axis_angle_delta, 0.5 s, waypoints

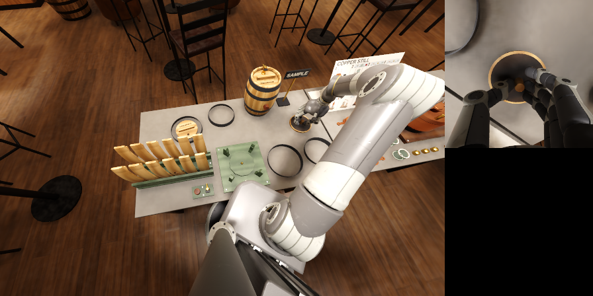R 700 -2 38, 0 8 -100, 2 100 8, 18, tips 0 -21 176, 30 20 178, 0 21 178, -30 20 178. Base. Camera -7 185 798, 37 20 -91, 47 -88 0

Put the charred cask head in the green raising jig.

position: 0.0 0.0 0.0; gripper: 1.9; thumb: 0.0 0.0 0.0; index: 0.0 -0.9 0.0; middle: 0.0 0.1 0.0; ring: 0.0 -0.9 0.0
